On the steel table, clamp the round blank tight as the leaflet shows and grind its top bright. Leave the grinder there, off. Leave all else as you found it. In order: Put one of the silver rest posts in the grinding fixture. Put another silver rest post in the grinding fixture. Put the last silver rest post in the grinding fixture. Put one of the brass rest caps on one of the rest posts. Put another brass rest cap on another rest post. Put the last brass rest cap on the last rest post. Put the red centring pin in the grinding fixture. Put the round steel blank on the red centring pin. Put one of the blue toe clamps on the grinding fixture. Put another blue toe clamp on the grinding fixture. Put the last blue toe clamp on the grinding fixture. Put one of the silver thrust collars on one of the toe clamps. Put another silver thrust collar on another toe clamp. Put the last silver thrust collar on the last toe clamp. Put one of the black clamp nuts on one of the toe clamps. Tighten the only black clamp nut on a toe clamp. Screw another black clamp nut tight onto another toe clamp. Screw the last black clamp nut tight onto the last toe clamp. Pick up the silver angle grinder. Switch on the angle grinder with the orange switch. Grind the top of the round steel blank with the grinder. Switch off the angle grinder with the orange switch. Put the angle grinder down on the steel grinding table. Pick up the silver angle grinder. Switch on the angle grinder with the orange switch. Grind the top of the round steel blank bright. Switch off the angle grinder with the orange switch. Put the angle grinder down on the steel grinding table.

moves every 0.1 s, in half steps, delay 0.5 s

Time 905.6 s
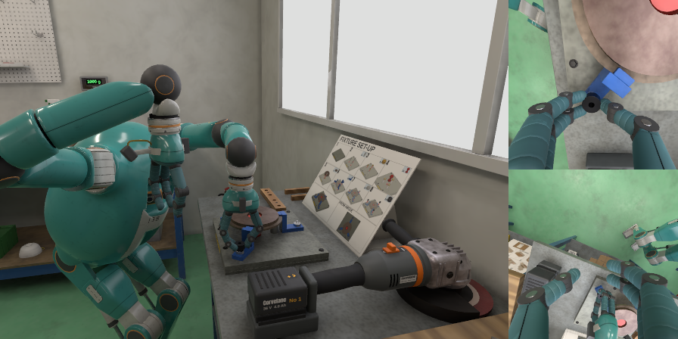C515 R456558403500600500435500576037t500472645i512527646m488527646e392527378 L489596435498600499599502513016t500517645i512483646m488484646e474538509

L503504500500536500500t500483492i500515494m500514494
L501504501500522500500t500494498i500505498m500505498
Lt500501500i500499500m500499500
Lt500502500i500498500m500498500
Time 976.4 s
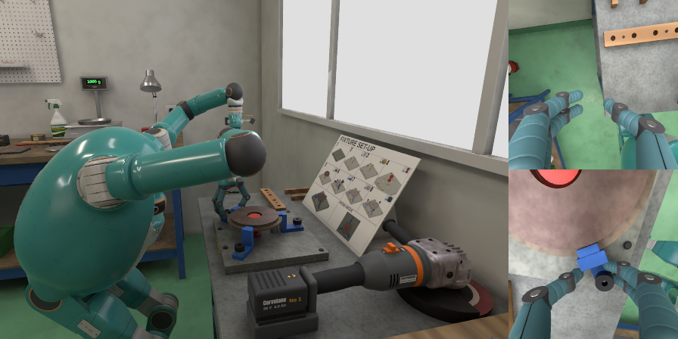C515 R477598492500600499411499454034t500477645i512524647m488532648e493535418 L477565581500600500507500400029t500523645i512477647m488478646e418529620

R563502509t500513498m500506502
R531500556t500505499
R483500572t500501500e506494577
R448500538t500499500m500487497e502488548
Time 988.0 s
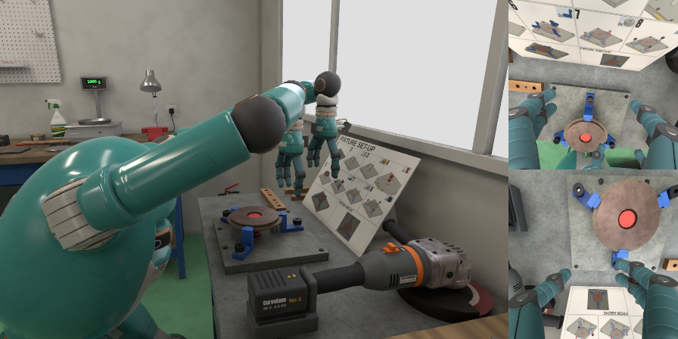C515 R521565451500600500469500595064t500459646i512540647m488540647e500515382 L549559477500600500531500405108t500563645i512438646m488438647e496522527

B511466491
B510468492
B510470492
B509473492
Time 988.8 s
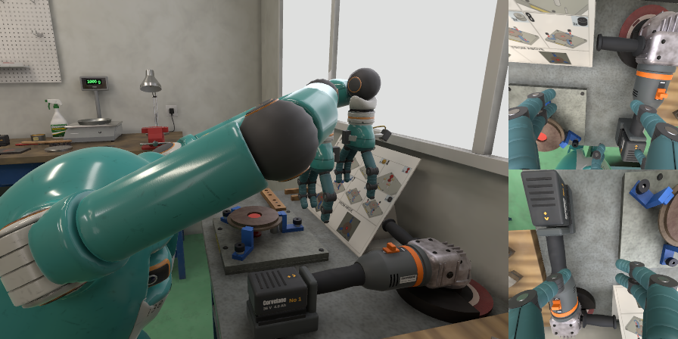C515 R531565413500600500475500597064t500459646i512540647m488540647e506515345 L560559436500600500525500403108t500563645i512438646m488438647e510522490

B505486497
B503490497
B502493498
hold
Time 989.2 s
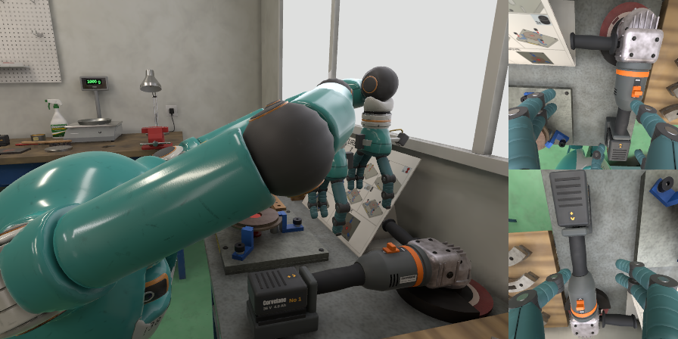C515 R534565398500600500477500597064t500459646i512540647m488540647e507515329 L564559421500600500523500403108t500563645i512438646m488438647e516522474

hold
hold
hold
hold
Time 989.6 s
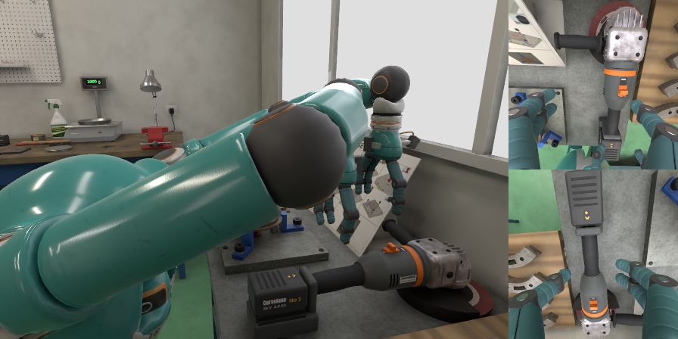C515 R535565392500600500478500598064t500459646i512540647m488540647e508515324 L565559415500600500522500402108t500563645i512438646m488438647e517522469

hold
R499512499 L496506498
R497526497 L489514497
R496548496 L480524494
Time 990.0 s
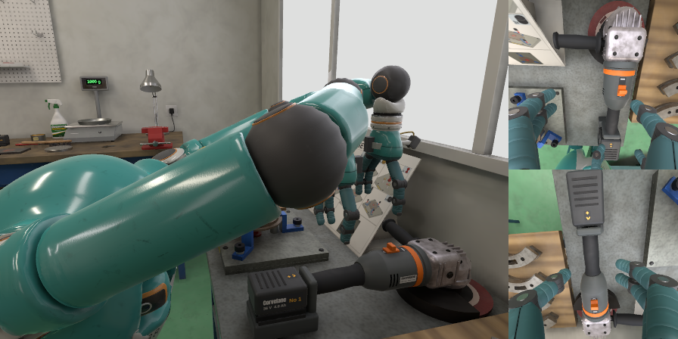C515 R535565392500600500478500598064t500459646i512540647m488540647e508515323 L565559415500600500522500402108t500563645i512438646m488438647e517522468

R496566496500498500500 L475534491500498500500
R494576494 L475538491
R494574494 L476538492
R497568497 L483534494
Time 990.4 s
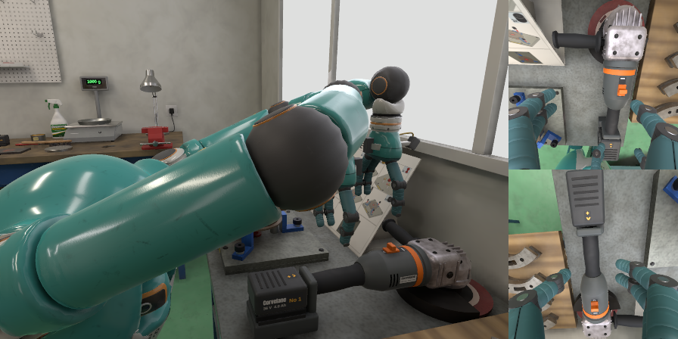C515 R535568392500600500478500598064t500459646i512540647m488540647e508516322 L564560415500600500522500402108t500563645i512438646m488438647e517522469

R499560499 L490530498
R500554500 L497526500
R500548500 L500524500
R500534500 L500518500
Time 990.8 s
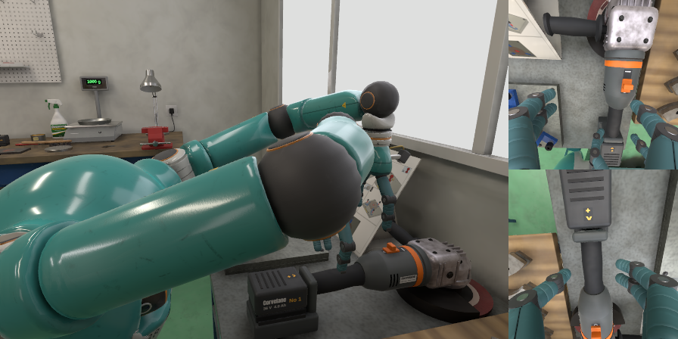C515 R534581391500600500477500597064t500459646i512540647m488540647e511521320 L559567413500600500523500403108t500563645i512438646m488438647e517524471

R500522500 L500512500
R500510500
hold
L500500500
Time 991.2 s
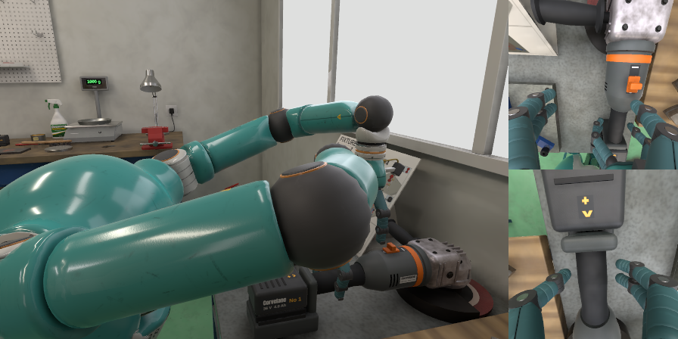C515 R533595391500600500477500597064t500459646i512540647m488540647e513529319 L557574412500600500523500403108t500563645i512438646m488438647e517528474

R500500500t500505500i500495500m500495500
hold
Rt500505500i500495500m500495500
Rt500505500i500495500m500495500
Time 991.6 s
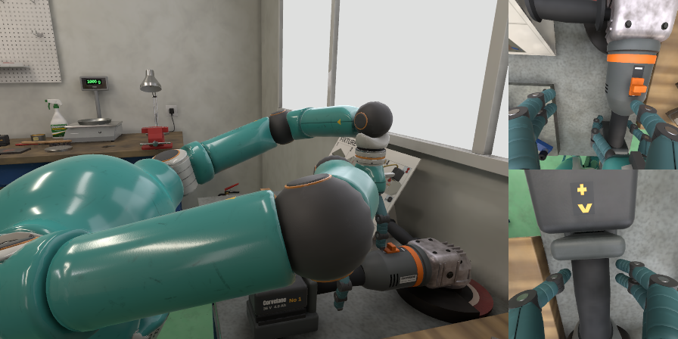C515 R533598391500600500477499597064t500459646i512540647m488540647e514530319 L557575412500600500523500403108t500563645i512438646m488438647e517528474

Rt500505500i500495500m500494500
Rt500505500i500495500
Rt500505500i500495500m500494500
Rt500505500i500495500m500494500
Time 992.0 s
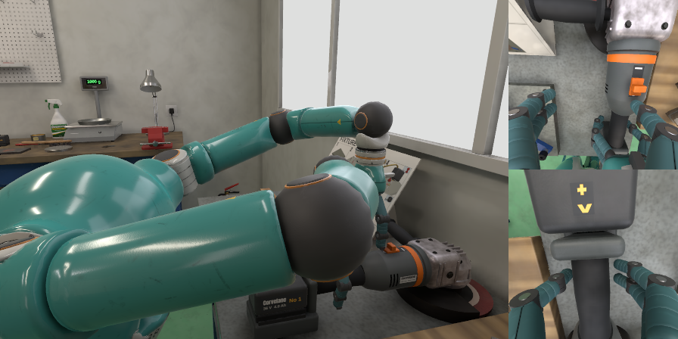C515 R533598391500600501477499597057t500463646i512536647m488537647e514530319 L557576412500600500523500403108t500563645i512438646m488438647e517528474

Rt500505500i500495500m500494500
Rt500505500i500495500m500494500
Rt500505500i500495500m500494500
Rt500505500i500495500m500494500
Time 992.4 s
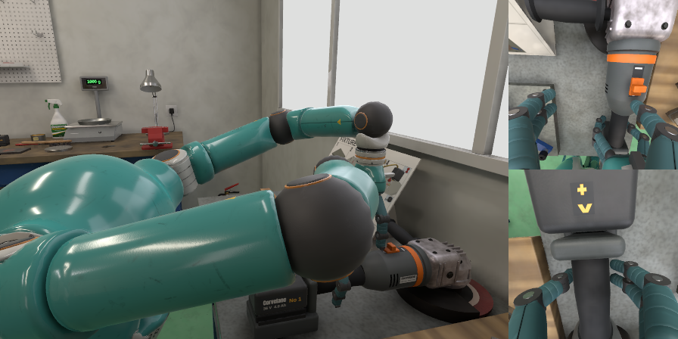C515 R533598391500600501477499597046t500468646i512531647m488531647e514530319 L557576412500600500523500403108t500563645i512438646m488438647e517528474

Rt500505500i500495500m500494500
Rt500505500i500495500m500494500
Rt500505500i500495500m500494500
Rt500499500i500495500m500494500
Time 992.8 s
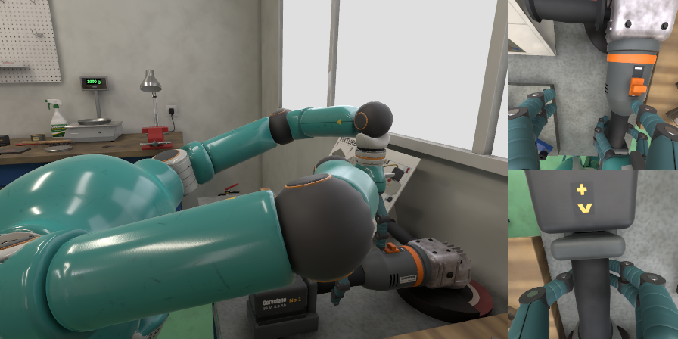C515 R533598391500600501477499597034t500474646i512525647m488524647e514530319 L557575412500600500523500403108t500563645i512438646m488438647e517528474

Rt500499500i500495500m500494500
Ri500495500m500494500
Ri500495500m500493500
Ri500494500m500493500
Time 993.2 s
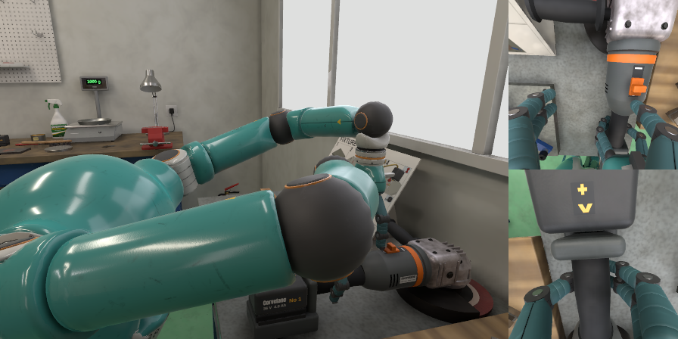C515 R533598391500600501477499597022t500479646i512520647m488517647e514530319 L557575412500600500523500403108t500563645i512438646m488438647e517528474

Ri500494500m500499499
R500500500499500499500i500494500
Rt500506498i500497498m500492497
Rt500516494i500491495m500485494
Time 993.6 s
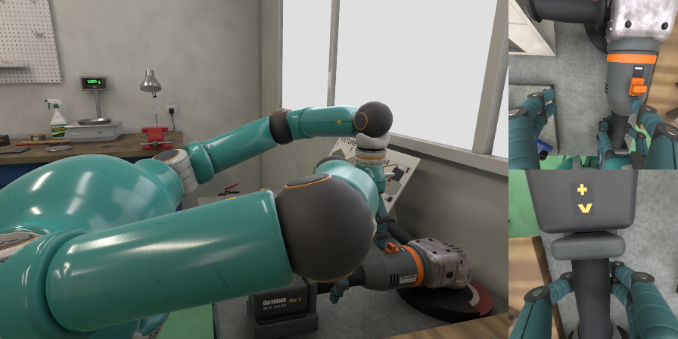C515 R533598391500600501477499597016t500478646i512513647m488510648e514530319 L557575413500600500523500403108t500563645i512438646m488438647e517528474

Rt500524489i500484491m500479490
Rt500524489i500483491m500479490
Rt500520491i500484492m500480490
hold
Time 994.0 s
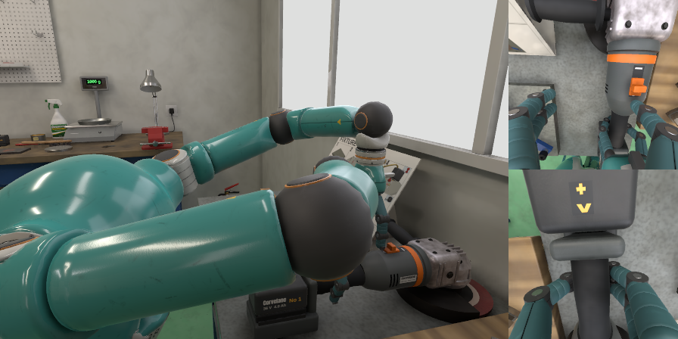C515 R533598391500600500477500597014t500478646i512509648m488509647e514530319 L557576413500600500523500403108t500563645i512438646m488438647e517528474

hold
hold
hold
hold
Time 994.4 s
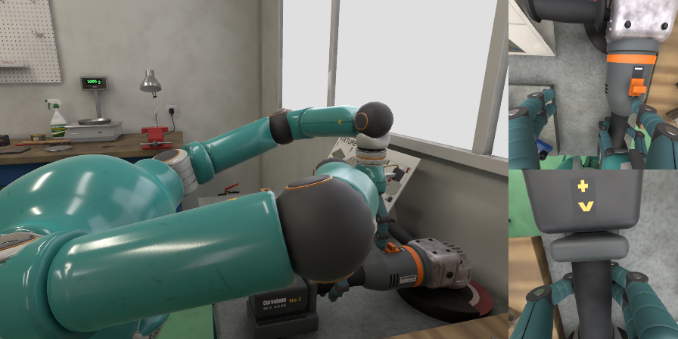C515 R533599390500600500477500597003t500486643i512506645m488505646e514530319 L557576412500600500523500403108t500563645i512438646m488438647e517528474

hold
L504500502
L508500503
L513500505
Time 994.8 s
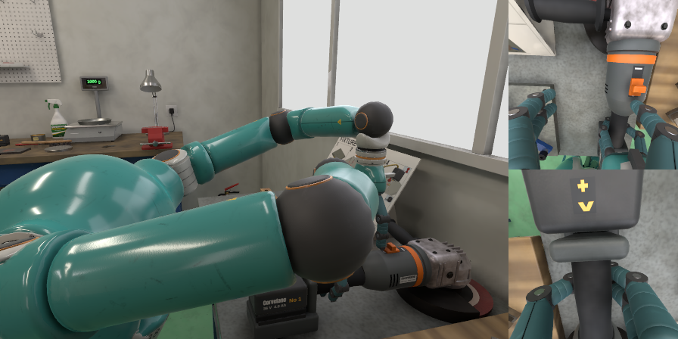C515 R533599390500600500477500597003t500485643i512506645m488505646e514530319 L557576412500600500523500403108t500563645i512438646m488438647e517528474

L518500505
L521500505
L521500505
L515500505
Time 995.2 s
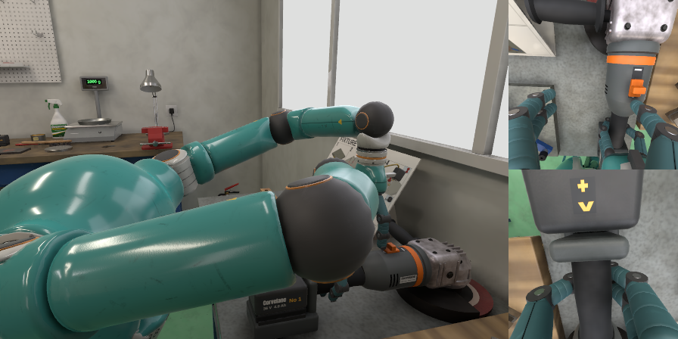C515 R533599390500600500477500597003t500485643i512506645m488505646e514530319 L558576413500600500523500403108t500563645i512438646m488438647e517528474

L511496503
L506482500
L506470494500498500500
L520476478498498504500
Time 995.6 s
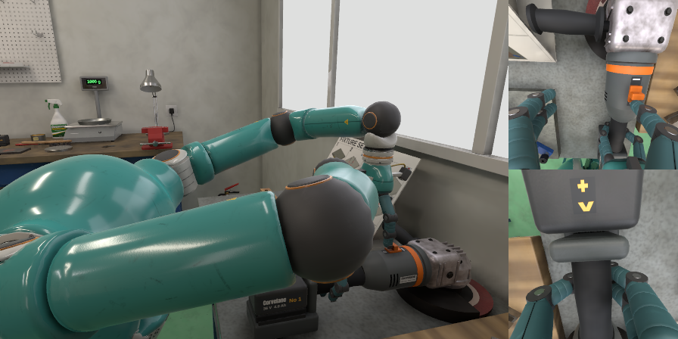C515 R533599390500600500477500597003t500485643i512506645m488505646e514530319 L562575414500600500522500403108t500563645i512438646m488438647e518529473

L541488461497500508500
L555504451498500510500
L559516449498500510500
L542534463498500507500
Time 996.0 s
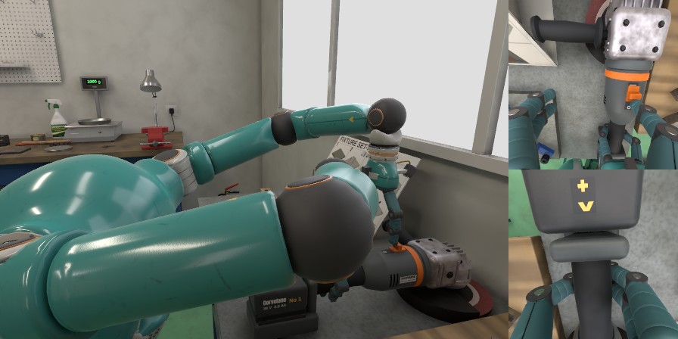C515 R533599390500600500477500597002t500485643i512506645m488505646e514530319 L564573414500600500523500403108t500563645i512438646m488438647e519529471

L520552481
L504562493500500500500
L499566499
L496568501e504528518
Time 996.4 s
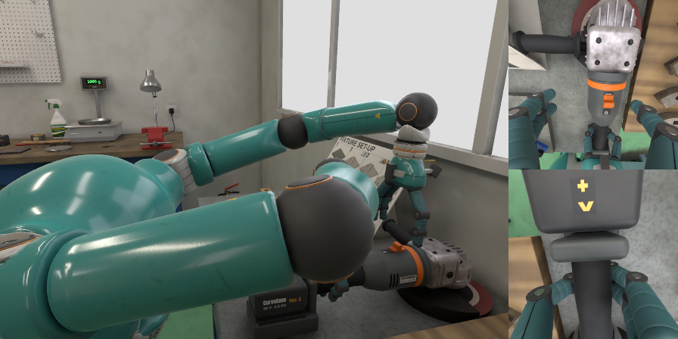C515 R533599390500600500477500597002t500485643i512506645m488505646e514530319 L574572405493600499523500403108t500563645i512438646m488438647e523529458

L496566501e501526518
L496552498e501520510
L496538498
L499516499
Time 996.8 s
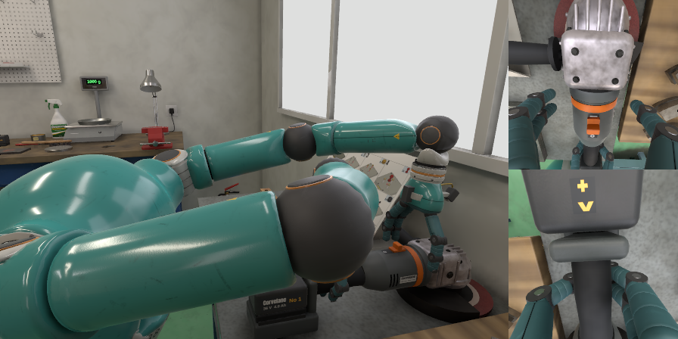C515 R533599390500600500477500597002t500485643i512506645m488504646e514530319 L578585401490599498523501403108t500563645i512438646m488438647e527536449

L499508501
hold
Lt500495500i500502501m500503500
Lt500494500m500504499
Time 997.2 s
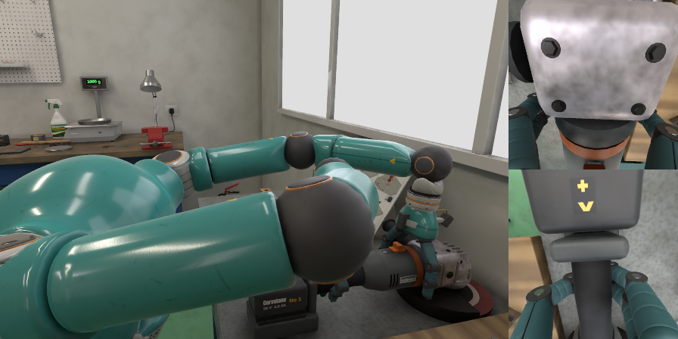C515 R533599390500600500477500597002t500485643i512505645m488504646e514530319 L577597401490600498523500403108t500563645i512438646m488438647e527541452

hold
Li500501500m500504500
Lm500506500
Lt500499500m500506500
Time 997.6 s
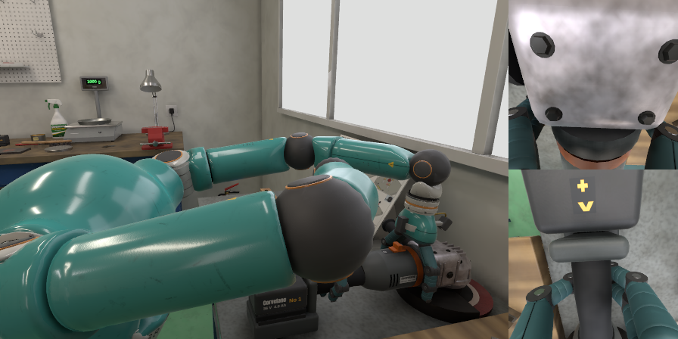C515 R533599390500600500477500597002t500485643i512505645m488504646e514530319 L577597401491600498523500403108t500563645i512437646m488438647e527541452

Lt500498500m500506500
Lt500498500m500506500
Rt500518493i500485492 Lt500498500m500506500
Lt500498500m500506500
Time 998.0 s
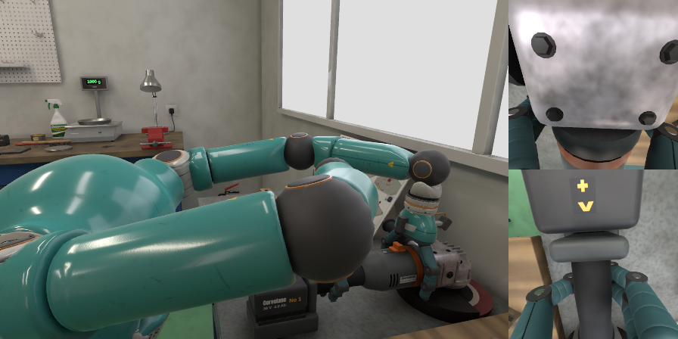C515 R533599390500600500477500597002t500485643i512505645m488504646e514530319 L577597401491600498523500403100t500557645i512437646m488443646e527541452

Lt500497500m500506500
Lm500506500
Lt500499500m500505500
Lt500503500m500505500
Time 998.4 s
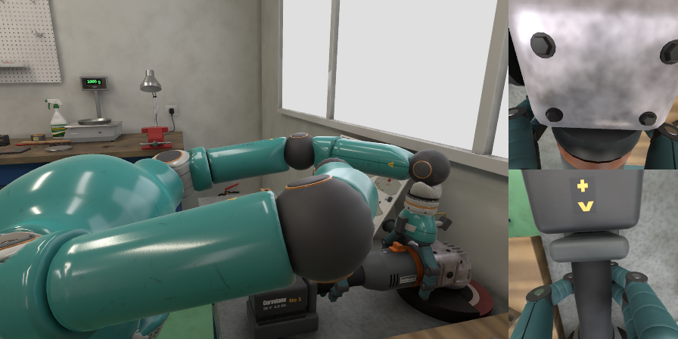C515 R533599390500600500477500597002t500485643i512505644m488504646e514530319 L577597401491600498523500403094t500555645i512437646m488452646e527541452

Lm500505500
Lm500505500
Lm500505500
Lm500505500
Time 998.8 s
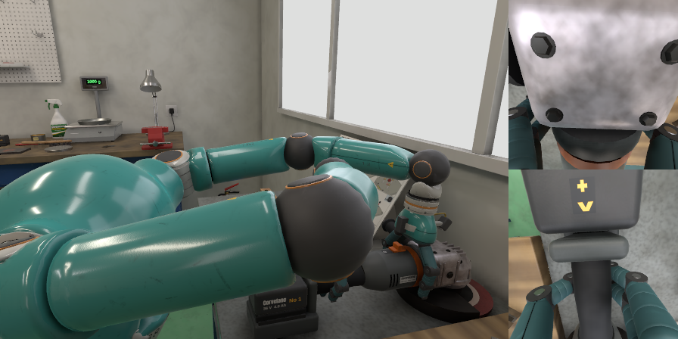C515 R533599390500600500477500597003t500485643i512505644m488504645e514530319 L577597401491600498523500403089t500553645i512437646m488457646e527541452

Lm500505500
Lm500505500
Lm500505500
Lt500495500i500504501m500501500
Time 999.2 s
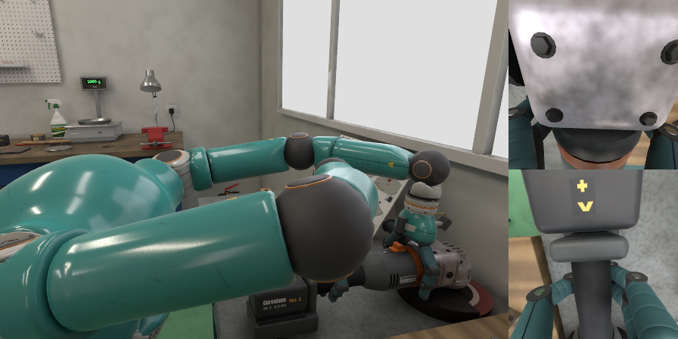C515 R533599390500600500477500597003t500485643i512505644m488504645e514530319 L577597401491600498523500403089t500556645i512437646m488463646e527541452

Lt500486500i500511502m500507499
Lt500476499i500519502m500514497
Lt500472497i500523502m500519495
Lm500519495
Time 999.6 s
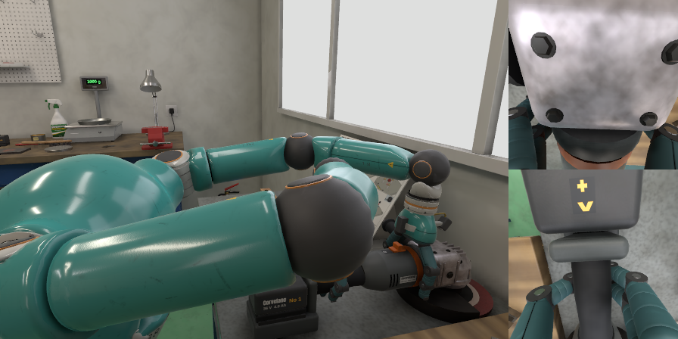C515 R533599391500600500477500597003t500485643i512505644m488504645e514530319 L577597401491600498524500403087t500556645i512437646m488468646e527541452

Li500511501m500520494
Li500505501m500521494
Li500503501
hold
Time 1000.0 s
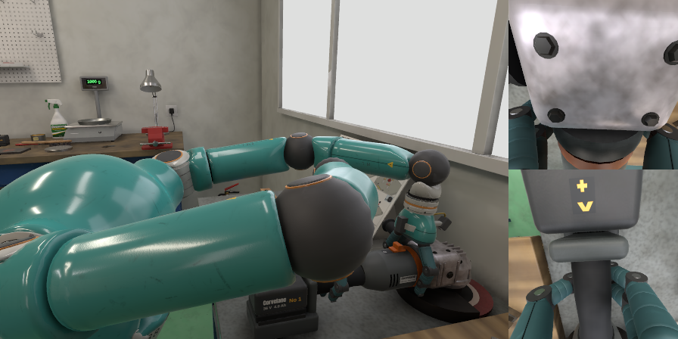C515 R533599391500600500477500597003t500485643i512505644m488504645e514530319 L577597402491600498524500403068t500544645i512448647m488470646e527541452

L500498500
hold
hold
hold
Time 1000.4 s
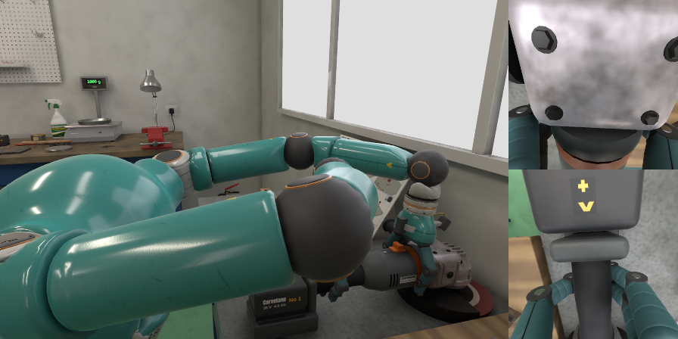C515 R533599391500600500477500597002t500485643i512505644m488504645e514530319 L577598401492600498525500403062t500542645i512455648m488470646e527541453

hold
R499488501 L500494503
R497482503 L498488504
R497472503 L497478506
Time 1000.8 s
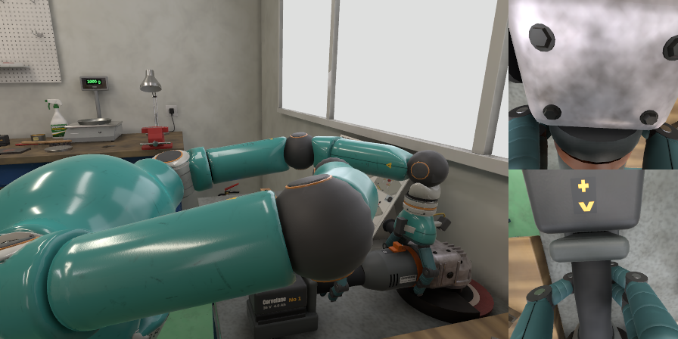C515 R533599391500600500477500597002t500485643i512505644m488504645e514530319 L577598401493600498525500403061t500540645i512454648m488469647e527541453

R496458504t500519491i500486493 L497464506
R496446498 L497448500t500483498i500502500m500523493
R493442490 L495434491m500525492
R483428483 L488426484i500506500m500521494
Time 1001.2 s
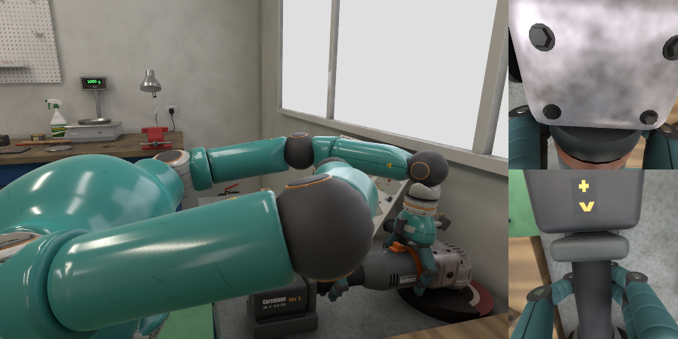C515 R533599391500600500477500597003t500485643i512506645m488505646e514530320 L577598401492600498524500403061t500540645i512455648m488469647e527541453

R472424479 L476410481
R458424482 L461410482
R447430484 L449414485
R439430489 L444422490
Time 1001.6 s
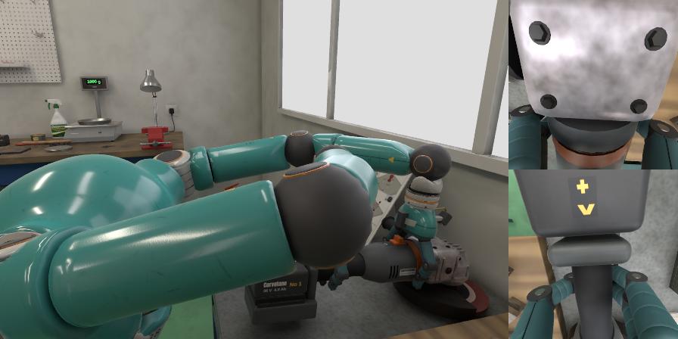C515 R533591391500600499477501597002t500486643i512505644m488505646e512526319 L577592401490600499524501403059t500538645i512458648m488467648e527538452

R439430491501500501500 L441422493
R438432493 L439420494
R436432494 L438422496
R438434496 L441424496
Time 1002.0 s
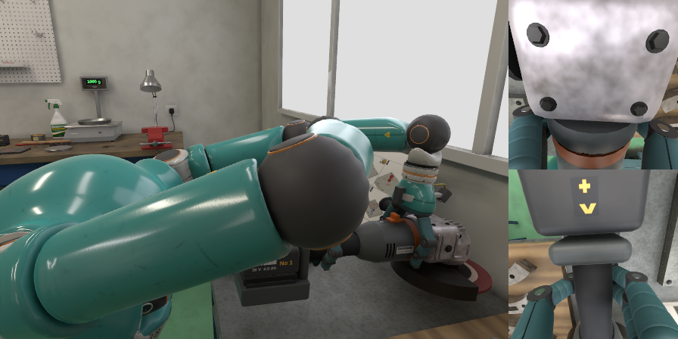C515 R526577387500600499477501597002t500486643i512505644m488505646e509518314 L569577397491600498523501403058t500538645i512461648m488466648e525531452

R444438496 L445430497e480460511
R456452497 L460444499e480460508
R470468498 L475458499e483468505
R486480500 L489472500e490482501
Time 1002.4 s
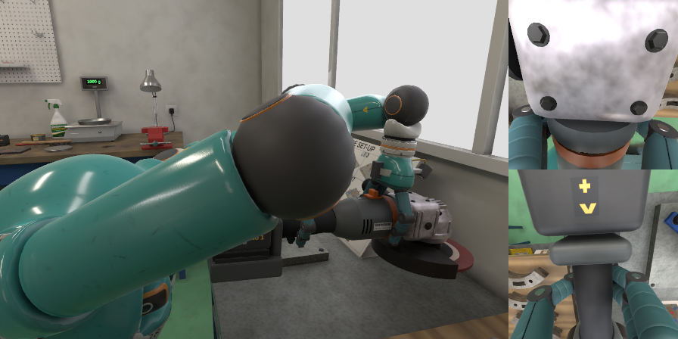C515 R515565385500600499477501597002t500486643i512505644m488505646e506512312 L559566395491600498523501403058t500538645i512461648m488466648e523526456

Le496492498
hold
R496492498
R496492498
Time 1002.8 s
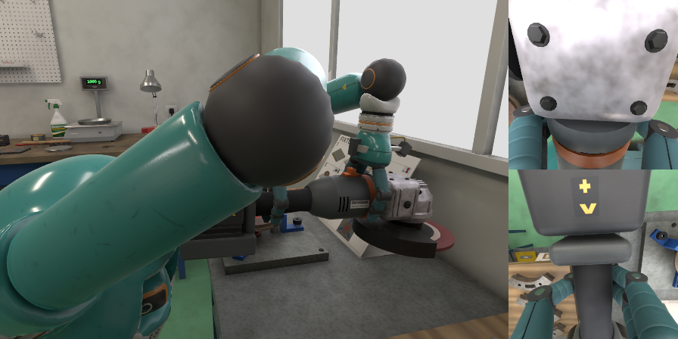C515 R505555384500600499477501597002t500486643i512505644m488505646e501506311 L548556395491600498523500403058t500538645i512461648m488466648e519518458

hold
hold
hold
hold
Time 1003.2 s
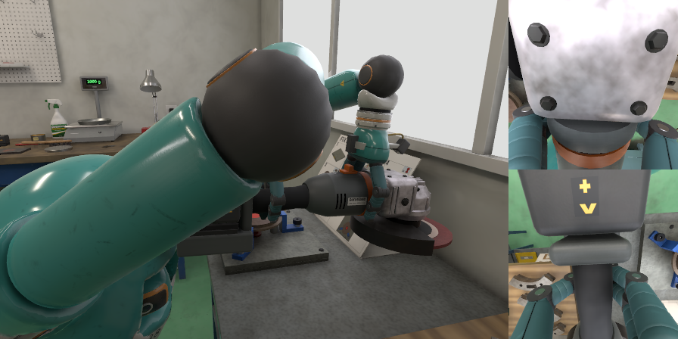C515 R504555384500600499477501597002t500486643i512505644m488505646e501505311 L548555395491600498523500403058t500538645i512461648m488466648e518517458

hold
hold
hold
hold
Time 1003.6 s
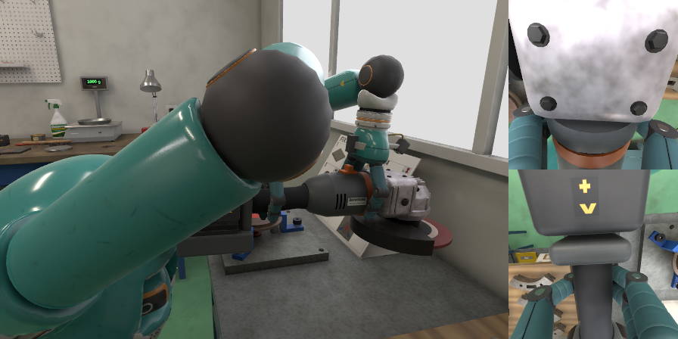C515 R504555384500600499477501597002t500486643i512505644m488505646e501505311 L548555394491600498523501403058t500538645i512461648m488466648e518517458

hold
hold
hold
B497503501
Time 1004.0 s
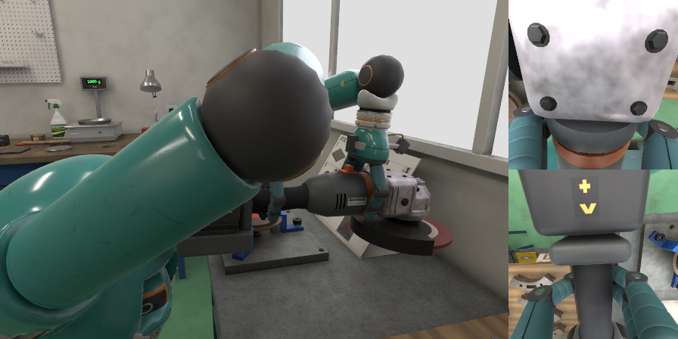C515 R504555384500600499477501597002t500486643i512505644m488505646e501505311 L548555394491600498523501403058t500538645i512461648m488466648e518517458

B493508502
B487514504
B481520505
B477525506
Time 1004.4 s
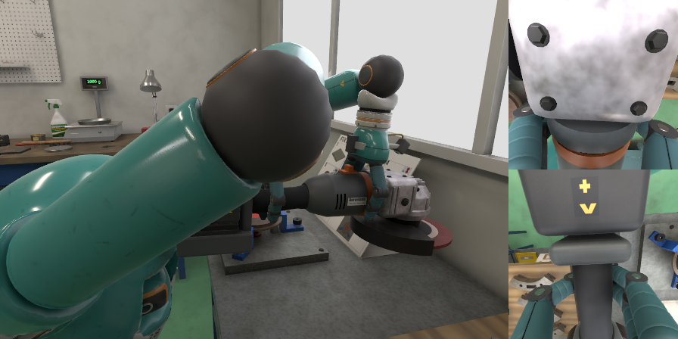C515 R504555384500600499477501597002t500486643i512505644m488505646e501505311 L548555394491600498523501403058t500538645i512461648m488466648e518517458

B473529507
B470532508
B468534509
B468535509
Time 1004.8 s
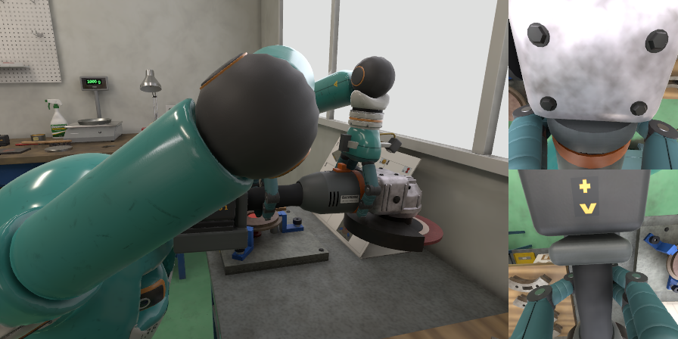C515 R501555389500600499476501597002t500486643i512505644m488505646e499505314 L544555400491600498524501403058t500538645i512461648m488466648e515517462

B468534509
B470533509
B472530508
B475527507
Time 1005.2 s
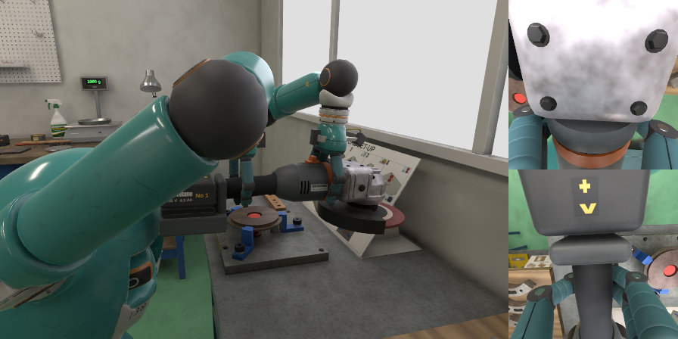C515 R490555405500600499474501596002t500486643i512505644m488505646e490505330 L533555417491600498526501404058t500538645i512461648m488466648e503517478

B479523506
B484517504
B489511503
B495505501
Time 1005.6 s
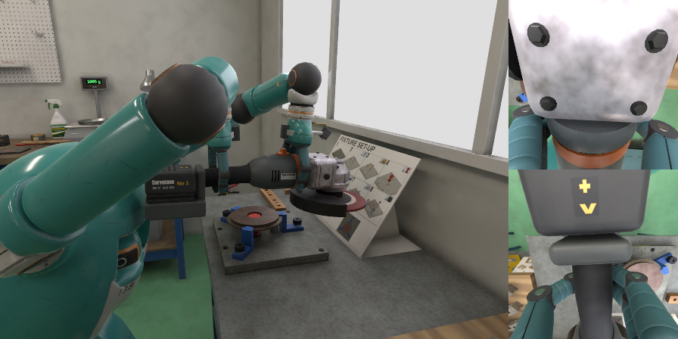C515 R475555426500600499471501596002t500486643i512505644m488505646e477505352 L518555439491600498529500404058t500538645i512461648m488466648e485517501

hold
hold
hold
hold
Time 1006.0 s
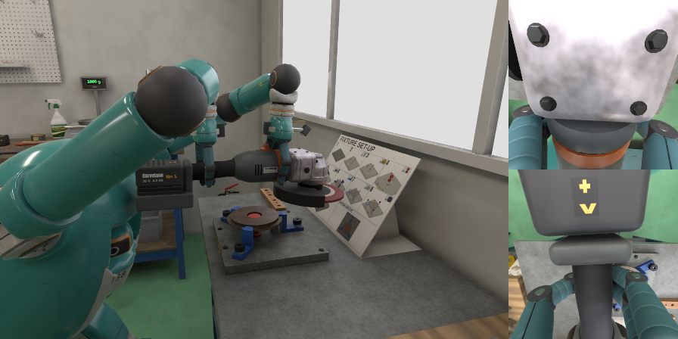C515 R468555436500600499469501595002t500486643i512505644m488505646e470505362 L510555449491600497531500405058t500538645i512461648m488466648e477517510

R496488501500500500500 L496484501500500500500
hold
hold
hold
